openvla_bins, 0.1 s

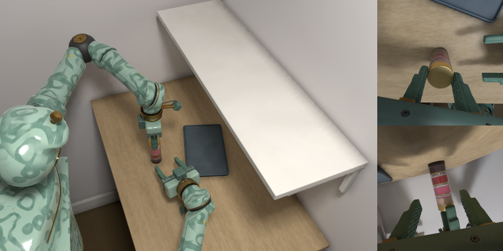R -70 133 1183, -49 -45 75, -87 36 -34, 62. L -117 48 1205, -2 67 74, 16 73 -66, 39. Base. Camera 1033, 1 -68 -74

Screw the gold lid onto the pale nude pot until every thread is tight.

126 126 131 128 128 128 145 128 127 127 128 128 128 83 128 128 128
